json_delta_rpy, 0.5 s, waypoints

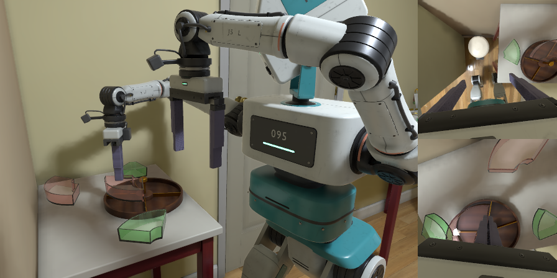R 409 -425 88, 3 5 -100, -55 -84 -5, 3. L 369 -48 261, 0 0 -100, 0 -100 0, 128. Base. Camera 724 454 471, -59 -76 -28, -79 61 0

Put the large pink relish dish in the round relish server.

{"right": {"position": {"x": 0.0, "y": -0.4, "z": -44.7}, "rotation": {"roll": 0.2, "pitch": -0.1, "yaw": 0.0}, "grip": 0.00}, "left": {"position": {"x": 0.0, "y": 0.1, "z": 0.0}}}
